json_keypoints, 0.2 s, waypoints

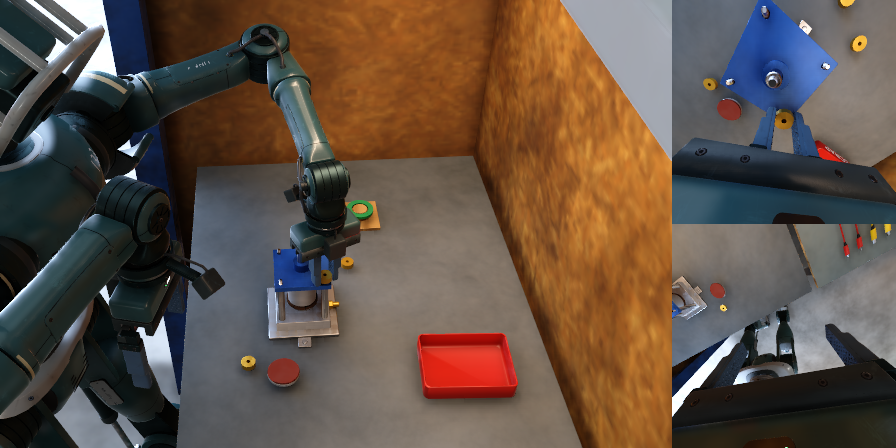R 299 -186 365, 0 0 -100, 0 -100 0, 110. L 436 188 137, -1 0 -100, 79 62 0, 23. Base. Camera 610 -768 1105, -12 74 -66, 98 17 2
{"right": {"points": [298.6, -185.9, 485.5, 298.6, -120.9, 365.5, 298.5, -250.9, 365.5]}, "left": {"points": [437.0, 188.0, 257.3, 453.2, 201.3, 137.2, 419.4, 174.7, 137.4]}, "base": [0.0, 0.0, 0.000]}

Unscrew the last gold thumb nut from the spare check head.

{"right": {"points": [299.0, -186.4, 485.6, 299.0, -121.3, 365.6, 299.0, -251.3, 365.6]}, "left": {"points": [438.1, 187.4, 257.2, 441.3, 196.3, 137.2, 433.6, 177.7, 137.3]}, "base": [0.1, -0.1, 0.000]}
